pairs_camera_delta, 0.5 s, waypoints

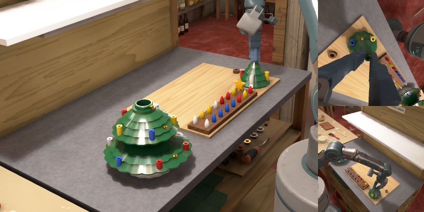R 344 -169 1601, 6 98 20, -6 20 -98, 15. Camera 690, -6 -89 -45

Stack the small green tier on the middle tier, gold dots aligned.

position x=-23 y=-43 z=-49 rotation rx=+0.3 ry=+3.0 rz=+1.5 grip=-15
